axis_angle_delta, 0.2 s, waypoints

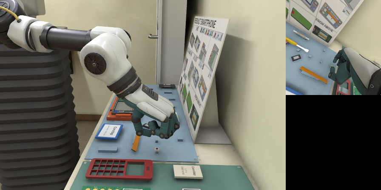R 451 -642 859, 1 7 -100, 98 -21 0, 6, tips 17 32 107, 18 63 108, 6 43 74, -9 40 66, -21 39 60. Base. Camera 361 -1104 1132, 12 93 -34, 99 -13 0

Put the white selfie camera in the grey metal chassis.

position: 0.3 -0.8 -1.1; rotation: -0.17 0.17 -0.97 1.2; gripper: 0.6; thumb: 0.0 0.1 0.0; index: 0.0 0.0 0.0; middle: 0.0 0.0 0.0; little: 0.0 0.0 -0.1
base: 0.0 0.0 0.0
